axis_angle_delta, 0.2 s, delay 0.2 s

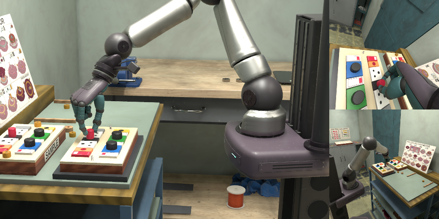R 544 45 90, -1 -1 -100, 82 57 -1, 5, tips 15 34 124, 16 63 125, 7 45 63, -10 43 56, -22 42 51. Base. Camera 510 1387 547, -12 -95 -29, -99 12 0

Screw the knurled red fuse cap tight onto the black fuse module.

position: -0.1 0.2 -0.1; rotation: -0.01 0.00 -1.00 29.9; gripper: 0.0; thumb: 0.1 1.5 -0.5; index: 0.2 -1.5 -0.5; middle: 0.0 0.0 0.0; ring: 0.0 0.0 0.0; little: 0.0 0.0 0.0
base: 0.0 0.0 0.0
